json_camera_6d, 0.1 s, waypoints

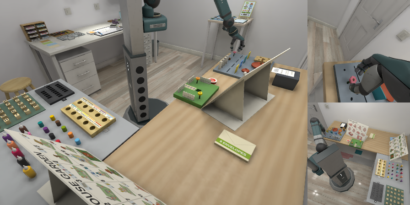R 658 -426 1305, 3 79 62, 100 -1 -3, 36, tips 15 21 124, 24 72 126, 7 72 125. Base. Camera 1357, -2 -79 -62
{"arm": {"position": [0.658, -0.426, 1.305], "rotation": [0.018, -0.618, 0.786, 0.999, -0.013, -0.033], "gripper": 0.036, "thumb": [0.015, 0.021, 0.124], "index": [0.024, 0.072, 0.126], "middle": [0.007, 0.072, 0.125]}, "base": [0.000, 0.000, 0.000]}

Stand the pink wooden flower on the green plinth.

{"arm": {"position": [0.659, -0.415, 1.314], "rotation": [0.029, -0.618, 0.785, 0.999, -0.005, -0.040], "gripper": 0.037, "thumb": [0.015, 0.021, 0.124], "index": [0.023, 0.073, 0.125], "middle": [0.007, 0.072, 0.125]}, "base": [0.000, 0.000, 0.000]}
